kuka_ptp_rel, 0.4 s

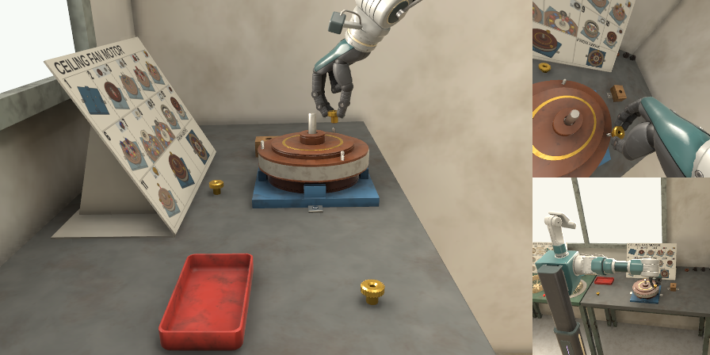R joints 56 97 -87 117 -142 56 -92, 382 -482 124, -6 -1 -100, 72 -70 -3, 17, tips 16 32 124, 24 63 125, 6 64 125, -10 42 56, -22 41 51. Torso joints 767. Base. Camera 457 462 332, 6 -94 -34, -100 -5 -4

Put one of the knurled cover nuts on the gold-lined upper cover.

PTP_REL {A1 -0.74, A2 -0.94, A3 -0.71, A4 -0.86, A5 -1.35, A6 -0.72, A7 1.32}
GRIP(2.3)
SET_thumb({thumb_x -0.9, thumb_y -0.2, thumb_z -0.1})
